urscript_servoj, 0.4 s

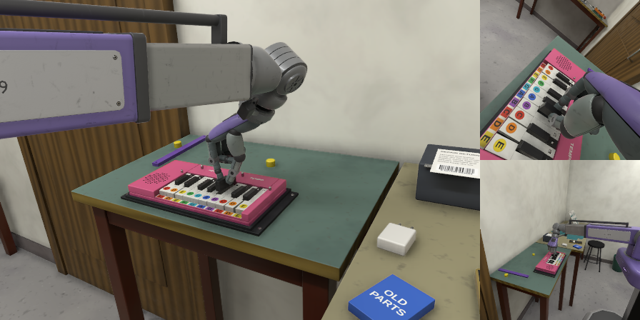R joints 22 83 147 34 -96 -104, 614 -125 917, -7 0 -100, 14 99 -1, 0, tips 19 41 122, 19 62 122, 7 36 87, -9 32 78, -18 32 70. Torso joints 694. Base. Camera 31 -453 1214, 83 42 -37, 43 -90 -7
servoj([0.3910, 1.4484, 0.147, 0.6000, -1.6679, -1.8071])
rq_move(255)
set_thumb([0.019, 0.041, 0.122])
set_index([0.019, 0.062, 0.122])
set_middle([0.007, 0.036, 0.087])
set_ring([-0.009, 0.032, 0.078])
set_little([-0.018, 0.032, 0.070])
set_torso([0.694])
set_base([0.000, 0.000, 0.0000])

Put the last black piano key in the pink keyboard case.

servoj([0.3904, 1.4422, 0.146, 0.5985, -1.6576, -1.8109])
set_thumb([0.020, 0.050, 0.118])
set_index([0.019, 0.054, 0.120])
set_middle([0.007, 0.037, 0.086])
set_ring([-0.009, 0.032, 0.077])
set_little([-0.018, 0.032, 0.071])
